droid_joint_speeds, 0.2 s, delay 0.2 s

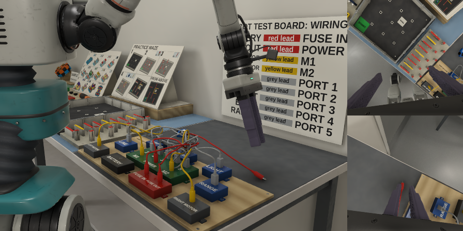R joints 28 142 -83 125 92 -43 113, 53 -620 106, -19 -25 -95, -86 51 4, 21. L joints 122 1 -95 69 -59 97 -111, 439 -43 330, 0 0 -100, 0 -100 0, 128. Torso joints 337. Base. Camera -709 -447 364, 97 4 -25, 4 -100 0

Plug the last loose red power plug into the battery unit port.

[0.02, -0.12, -0.05, -0.02, -0.19, -0.01, 0.21, 0.83, 0.00, 0.01, 0.00, 0.02, 0.00, -0.01, 0.01, 0.00, 0.004, 0.000, 0.000, 0.00]
